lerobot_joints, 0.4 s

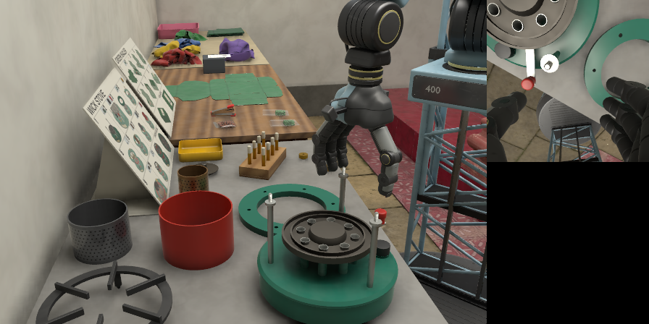R joints -7 24 -12 130 9 27 89, 545 -41 157, 0 -2 -100, -19 -98 2, 108, tips 0 -71 176, 30 61 178, 0 61 178, -30 61 178. Torso joints 507. Base. Camera 1301 381 540, -66 -64 -39, -68 73 -3
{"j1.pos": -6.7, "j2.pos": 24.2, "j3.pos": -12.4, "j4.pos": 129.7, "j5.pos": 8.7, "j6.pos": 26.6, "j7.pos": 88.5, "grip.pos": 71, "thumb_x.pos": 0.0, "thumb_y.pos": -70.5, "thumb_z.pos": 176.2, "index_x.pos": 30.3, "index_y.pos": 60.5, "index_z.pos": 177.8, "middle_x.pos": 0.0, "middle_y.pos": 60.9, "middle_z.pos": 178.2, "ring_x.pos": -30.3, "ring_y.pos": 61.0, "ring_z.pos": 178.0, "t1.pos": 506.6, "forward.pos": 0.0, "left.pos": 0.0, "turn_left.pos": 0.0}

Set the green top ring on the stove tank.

{"j1.pos": 3.5, "j2.pos": 28.0, "j3.pos": -7.4, "j4.pos": 131.3, "j5.pos": 8.7, "j6.pos": 20.6, "j7.pos": 73.7, "grip.pos": 51, "thumb_x.pos": 0.0, "thumb_y.pos": -55.6, "thumb_z.pos": 176.2, "index_x.pos": 30.3, "index_y.pos": 42.7, "index_z.pos": 177.9, "middle_x.pos": 0.0, "middle_y.pos": 42.4, "middle_z.pos": 178.2, "ring_x.pos": -30.3, "ring_y.pos": 42.7, "ring_z.pos": 178.0, "t1.pos": 506.6, "forward.pos": 0.0, "left.pos": 0.0, "turn_left.pos": 0.0}
